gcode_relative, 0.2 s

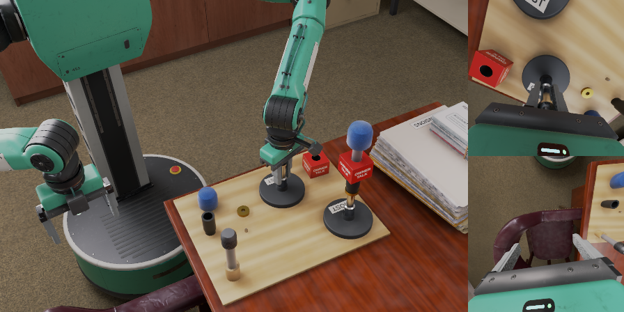R 650 -224 247, 0 0 -100, 0 100 0, 110. L 616 264 65, 0 0 -100, 23 -97 0, 24. Camera 1372 -248 1036, -64 32 -70, 50 86 -6

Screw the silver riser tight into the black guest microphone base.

T1 G91 G1 X0.0 Y-0.1 Z0.0
T2 G91 G1 X0.0 Y-0.1 Z0.0 A0.0 B0.0 C-18.0 S11.8
